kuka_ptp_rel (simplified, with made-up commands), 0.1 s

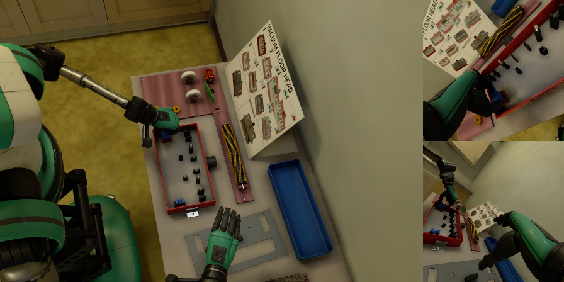R joints 6 41 1 97 111 -61 -74, 481 -224 950, 32 56 -77, 36 67 64, 96, tips 15 -12 123, 21 106 124, 4 106 125, -13 107 122, -28 104 102. L joints 17 43 -42 117 12 -78 45, 422 185 814, -9 16 -98, -99 4 9, 13, tips 16 -28 125, 16 -67 125, 7 -45 63, -10 -43 56, -22 -42 51. Torso joints 309. Base. Camera 295 -560 2171, 17 44 -88, 96 -27 5

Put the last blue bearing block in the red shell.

L: PTP_REL {A1 0.28, A2 -0.42, A3 -0.15, A4 -0.21, A5 -0.12, A6 -0.25, A7 -0.07}
L: GRIP(0.0)
